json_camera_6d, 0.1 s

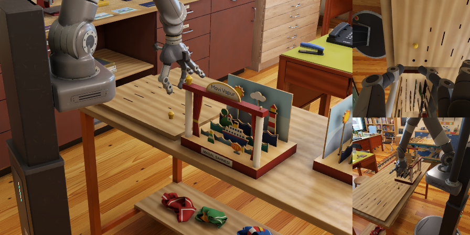R -4 -120 1912, 3 88 47, 68 -36 63, 35, tips 0 -30 176, 30 123 158, 0 28 178, -30 124 158. Base. Camera 917, 0 -90 -44
{"arm": {"position": [-0.004, -0.120, 1.912], "rotation": [-0.728, -0.301, 0.616, 0.685, -0.360, 0.634], "gripper": 0.035, "thumb": [0.000, -0.030, 0.176], "index": [0.030, 0.123, 0.158], "middle": [0.000, 0.028, 0.178], "ring": [-0.030, 0.124, 0.158]}, "base": [0.000, 0.000, 0.000]}

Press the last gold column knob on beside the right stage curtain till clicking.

{"arm": {"position": [-0.012, -0.090, 1.951], "rotation": [-0.728, -0.305, 0.614, 0.684, -0.369, 0.629], "gripper": 0.036, "thumb": [0.000, -0.031, 0.176], "index": [0.030, 0.125, 0.157], "middle": [0.000, 0.028, 0.178], "ring": [-0.030, 0.124, 0.157]}, "base": [0.000, 0.000, 0.000]}
